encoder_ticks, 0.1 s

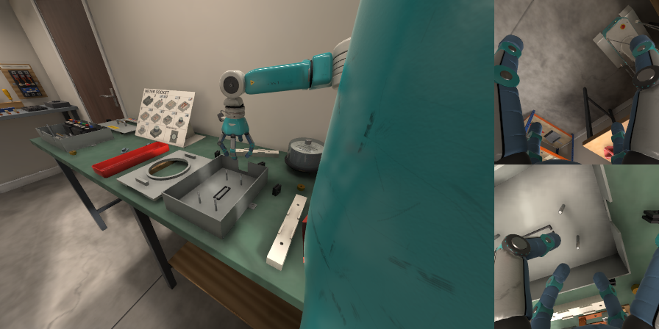R joints 22 71 -30 94 -107 82 -2, 406 -494 120, 1 0 -100, -92 -38 -1, 54, tips 0 -31 123, 98 0 107, 0 37 123, -20 0 123. L joints 96 53 -64 83 -77 106 -37, 495 218 447, 0 0 -100, 0 -100 0, 126, tips 0 73 123, 73 0 123, 0 -73 123, -73 0 123. Torso joints 599. Base. Head -60 30. Camera 123 -78 369, 43 -75 -50, -87 -50 0
2300,2860,1701,3123,832,2985,2021,54,0,-31,123,98,0,107,0,37,123,-20,0,123,3139,2656,1318,2994,1175,3257,1628,126,0,73,123,73,0,123,0,-73,123,-73,0,123,599,0,0,2048,1366,2389

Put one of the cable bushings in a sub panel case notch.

2295,2866,1704,3115,837,2981,2008,54,0,-30,123,94,0,110,0,37,123,-22,0,123,3139,2654,1318,2992,1175,3257,1627,126,0,73,123,73,0,123,0,-73,123,-73,0,123,599,0,0,2048,1366,2389
